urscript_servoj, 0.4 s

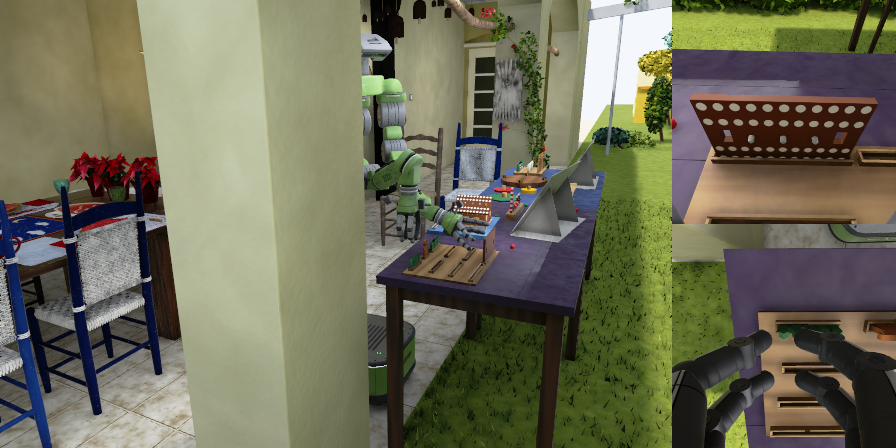R joints 38 -19 83 50 118 151 -10, 404 -448 926, 0 0 -100, 0 100 0, 16, tips 18 -16 146, 18 16 147, -18 16 147, -18 -16 146. L joints -56 19 32 32 95 64 -25, 599 -228 883, 93 -2 -38, -2 -100 0, 126, tips 18 99 127, 18 -101 130, -18 -101 130, -18 101 130. Torso joints 701. Base. Camera 972 -2005 1447, -46 84 -27, 88 47 -4
servoj([0.6579, -0.3274, 1.4498, 0.8677, 2.0555, 2.6299, -0.1769]) # right
rq_move(223) # right
set_thumb([0.018, -0.016, 0.146]) # right
set_index([0.018, 0.016, 0.147]) # right
set_middle([-0.018, 0.016, 0.147]) # right
set_ring([-0.018, -0.016, 0.146]) # right
servoj([-0.9732, 0.3352, 0.5567, 0.5576, 1.6530, 1.1183, -0.4301]) # left
rq_move(0) # left
set_thumb([0.018, 0.099, 0.127]) # left
set_index([0.018, -0.101, 0.130]) # left
set_middle([-0.018, -0.101, 0.130]) # left
set_ring([-0.018, 0.101, 0.130]) # left
set_torso([0.701])
set_base([0.000, 0.000, 0.0000])

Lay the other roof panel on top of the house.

servoj([0.6551, -0.3329, 1.4521, 0.8715, 2.0541, 2.6316, -0.1756]) # right
rq_move(222) # right
servoj([-0.9686, 0.3288, 0.5616, 0.5615, 1.6565, 1.1147, -0.4338]) # left
set_thumb([0.018, 0.100, 0.127]) # left
set_index([0.018, -0.101, 0.129]) # left
set_middle([-0.018, -0.101, 0.129]) # left
set_ring([-0.018, 0.101, 0.129]) # left
set_base([0.000, 0.000, -0.0002])
